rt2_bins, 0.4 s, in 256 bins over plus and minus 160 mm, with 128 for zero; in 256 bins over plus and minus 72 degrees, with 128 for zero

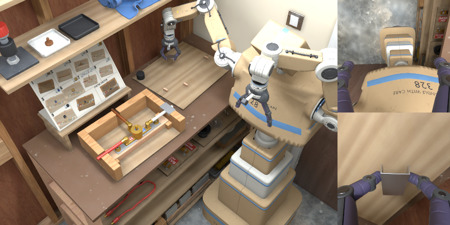R -3 -696 105, -2 -1 -100, 61 -79 0, 36, tips 0 -25 145, 0 27 146. L 279 44 395, 0 0 -100, 0 -100 0, 126, tips 0 75 146, 0 -74 147. Base. Camera 1150 502 1446, -46 -50 -74, -70 71 -4

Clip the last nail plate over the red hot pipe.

0 192 166 145 128 127 155 212 128 128 128 128 128 128 128 128 128 128 128 128 0 128 128 128 128 128 128 128 128 128
